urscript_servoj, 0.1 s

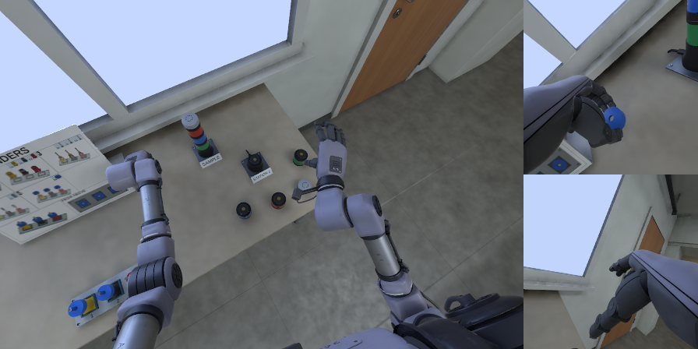R joints -19 14 140 148 50 -125, 457 -266 1125, 72 -12 -68, 57 -46 68, 96, tips 15 -12 123, 26 105 124, 5 106 125, -16 106 122, -40 102 103. L joints 32 -1 55 -4 -50 5, 662 264 906, 0 0 -100, -100 -5 0, 37, tips 14 -20 124, 23 -72 125, 5 -73 125, -12 -41 58, -27 -39 52. Torso joints 598. Base. Camera 213 -19 1685, 34 -12 -93, -34 -94 0
servoj([-0.3298, 0.2440, 2.4452, 2.5878, 0.8741, -2.1832]) # right
rq_move(0) # right
set_thumb([0.015, -0.012, 0.123]) # right
set_index([0.026, 0.105, 0.124]) # right
set_middle([0.005, 0.106, 0.125]) # right
set_ring([-0.016, 0.106, 0.122]) # right
set_little([-0.040, 0.102, 0.103]) # right
servoj([0.5602, -0.0226, 0.9541, -0.0727, -0.8679, 0.0861]) # left
rq_move(156) # left
set_thumb([0.014, -0.020, 0.124]) # left
set_index([0.023, -0.072, 0.125]) # left
set_middle([0.005, -0.073, 0.125]) # left
set_ring([-0.012, -0.041, 0.058]) # left
set_little([-0.027, -0.039, 0.052]) # left
set_torso([0.598])
set_base([0.000, 0.000, 0.0000])

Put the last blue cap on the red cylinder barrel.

servoj([-0.3307, 0.2420, 2.4453, 2.5856, 0.8727, -2.1836]) # right
servoj([0.3882, -0.0237, 1.2568, -0.1773, -1.0135, 0.2557]) # left
rq_move(195) # left
set_thumb([0.016, -0.039, 0.120]) # left
set_index([0.022, -0.063, 0.123]) # left
set_middle([0.005, -0.063, 0.122]) # left
set_ring([-0.011, -0.041, 0.057]) # left
set_little([-0.027, -0.040, 0.051]) # left
set_base([0.000, 0.000, 0.0002])
